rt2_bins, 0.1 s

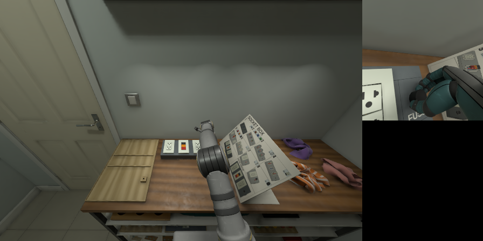R 617 -35 66, -10 14 -98, 59 -79 -18, 17, tips 13 25 104, 20 54 105, 6 55 105. Base. Camera 29 160 677, 82 0 -57, 0 -100 0

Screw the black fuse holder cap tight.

0 128 128 128 128 128 90 246 128 128 128 128 128 128 128 128 128 128 128 128
